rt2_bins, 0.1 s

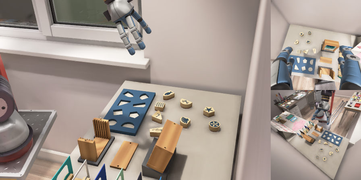R 753 175 389, 50 -9 -86, -7 -100 7, 126, tips 18 -74 147, 18 74 147, -18 74 147, -18 -74 147. Base. Camera 848 -755 785, -11 84 -53, 99 9 -6

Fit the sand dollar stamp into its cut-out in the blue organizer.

0 130 128 126 127 129 128 0 128 129 128 128 127 128 128 127 128 128 129 128 128 128 128
